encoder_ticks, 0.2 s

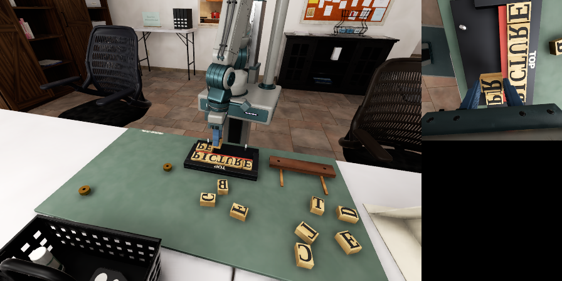R joints -28 27 -19 137 26 19 67, 395 65 87, 0 0 -100, 99 17 0, 41. Torso joints 495. Base. Camera 927 263 476, -75 -32 -57, -40 92 1
1729,2352,1831,3604,2338,2269,2812,41,495,0,0,2048

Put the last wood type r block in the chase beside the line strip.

1748,2371,1853,3603,2354,2249,2796,31,495,0,0,2048
